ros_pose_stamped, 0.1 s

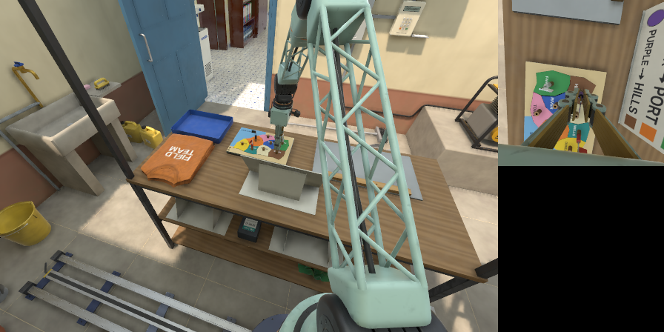R 863 -227 84, 0 0 -100, -80 60 0, 11. Base. Camera 58 186 826, 67 -21 -71, -30 -95 0
pose: {position: {x: 0.8625, y: -0.2270, z: 0.0844}, orientation: {x: 0.448, y: -0.894, z: 0.002, w: 0.001}}
gripper: {position: 0.0114}
base: {forward: 0.0000, left: 0.0000, turn_left: 0.000}

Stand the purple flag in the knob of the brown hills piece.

pose: {position: {x: 0.8625, y: -0.2270, z: 0.0764}, orientation: {x: 0.448, y: -0.894, z: 0.002, w: 0.000}}
gripper: {position: 0.0000}
